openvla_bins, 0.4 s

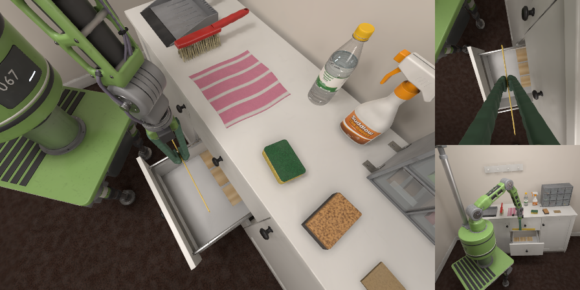R -122 33 633, 5 42 91, 87 -47 16, 1. Camera 1271, -1 -43 -90

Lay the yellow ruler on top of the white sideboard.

136 75 73 129 128 121 0
